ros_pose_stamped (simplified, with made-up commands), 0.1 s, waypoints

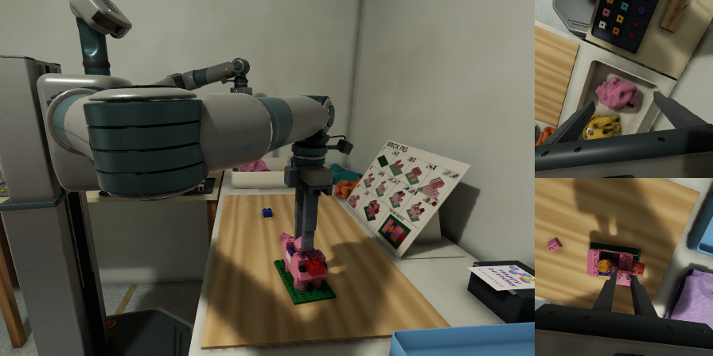R 506 -419 134, -1 0 -100, -3 -100 0, 30. L 539 479 291, 0 0 -100, -35 94 0, 128. Base. Camera 279 -931 429, 26 92 -28, 96 -27 2
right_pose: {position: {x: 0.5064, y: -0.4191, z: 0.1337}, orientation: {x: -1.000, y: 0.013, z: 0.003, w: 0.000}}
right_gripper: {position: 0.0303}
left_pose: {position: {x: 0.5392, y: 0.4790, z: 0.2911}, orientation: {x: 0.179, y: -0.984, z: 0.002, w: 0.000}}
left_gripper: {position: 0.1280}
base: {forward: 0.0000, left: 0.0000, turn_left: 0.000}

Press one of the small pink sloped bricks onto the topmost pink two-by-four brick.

right_pose: {position: {x: 0.5062, y: -0.4207, z: 0.1334}, orientation: {x: -1.000, y: 0.016, z: 0.002, w: 0.002}}
right_gripper: {position: 0.0183}
left_pose: {position: {x: 0.5385, y: 0.4797, z: 0.2913}, orientation: {x: 0.173, y: -0.985, z: 0.002, w: 0.000}}
base: {forward: 0.0000, left: -0.0008, turn_left: 0.000}
